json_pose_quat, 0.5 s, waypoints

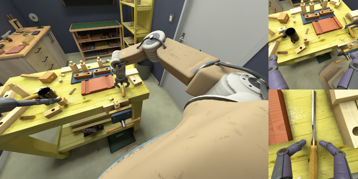R 534 -310 916, 26 -17 -95, -56 -83 0, 38, tips 0 -29 145, 0 25 146. L 506 133 1141, 53 -37 -77, -57 -82 0, 126, tips 0 102 126, 0 -102 129. Base. Head -40 48. Camera 78 -50 1453, 51 -43 -74, -64 -77 0
{"right": {"position": [0.534, -0.310, 0.916], "rotation": [0.046, 0.945, -0.288, 0.151], "gripper": 0.038, "thumb": [0.000, -0.029, 0.145], "index": [0.000, 0.025, 0.146]}, "left": {"position": [0.506, 0.133, 1.141], "rotation": [0.102, 0.896, -0.282, 0.326], "gripper": 0.126, "thumb": [0.000, 0.102, 0.126], "index": [0.000, -0.102, 0.129]}, "base": [0.000, 0.000, 0.000], "head": [-0.697, 0.836]}

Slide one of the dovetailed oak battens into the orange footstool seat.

{"right": {"position": [0.534, -0.316, 0.978], "rotation": [0.049, 0.942, -0.296, 0.153], "gripper": 0.030, "thumb": [0.000, -0.024, 0.146], "index": [0.000, 0.023, 0.147]}, "left": {"position": [0.506, 0.132, 1.141]}, "base": [0.000, 0.000, 0.001]}
